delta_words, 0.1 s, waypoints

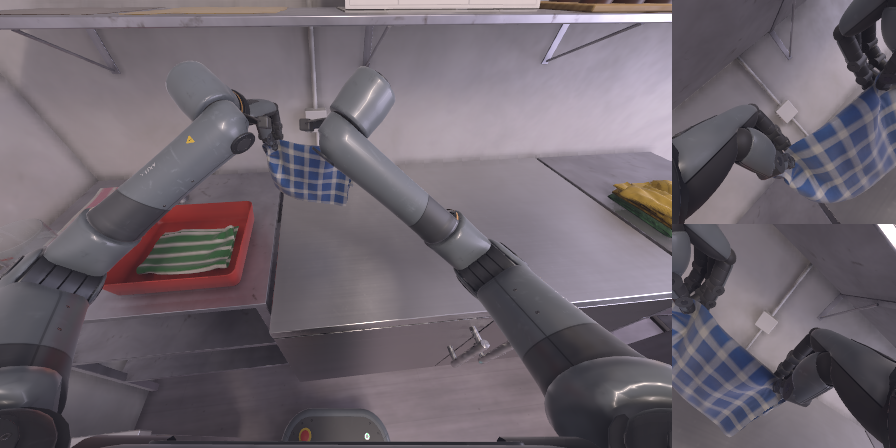R 17 258 517, -1 94 34, -4 -34 94, 0, tips 17 34 123, 24 50 125, 6 51 125, -13 48 121. L -151 257 536, 8 94 33, -24 34 -91, 0, tips 17 -36 124, 24 -52 125, 6 -50 126, -13 -48 121. Base. Head 0 46. Camera 558, 0 72 70, 100 0 0

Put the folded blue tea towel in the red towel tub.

R right 1 ccw 1t504532485i498478489m500490494r500500500 L right 0t505463482i498521490m500514493r500500500 B500500500 E501500
